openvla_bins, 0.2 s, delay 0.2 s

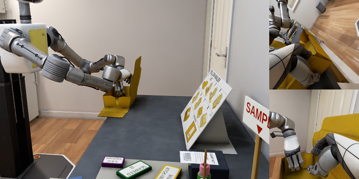R -75 -44 1646, -6 56 83, 72 -55 42, 38, tips 14 24 134, 25 78 135, 6 79 135, -11 80 131. L -86 25 1792, 31 94 17, 21 -24 95, 25, tips 16 -33 133, 25 -74 135, 7 -73 134, -12 -74 131. Base. Camera 1275, -1 -97 -26

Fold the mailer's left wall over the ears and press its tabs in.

132 129 138 121 117 103 81 129 128 129 128 127 129 128 127 129 128 127 128 128 128 129 122 132 126 13 128 127 127 128 129 128 128 130 128 128 128 128 128 128 128
